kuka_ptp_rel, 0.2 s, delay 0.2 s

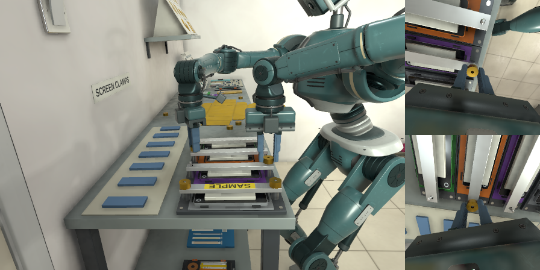R joints 94 -9 -94 49 -84 89 -127, 526 85 56, 0 0 -100, -9 100 0, 24. L joints 124 57 -125 125 -78 75 132, 366 232 58, 0 -1 -100, -95 33 0, 25. Torso joints 297. Base. Camera 639 795 343, -18 -92 -34, -97 22 -7

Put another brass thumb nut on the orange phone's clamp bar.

R: PTP_REL {A1 -0.07, A2 -0.45, A3 -0.23, A4 -1.16, A5 0.46, A6 0.11, A7 11.32}
R: GRIP(13.5)
L: PTP_REL {A1 -0.08, A2 -0.03, A3 -0.01, A4 0.03, A5 -0.02, A6 -0.02, A7 -11.95}
L: GRIP(13.5)
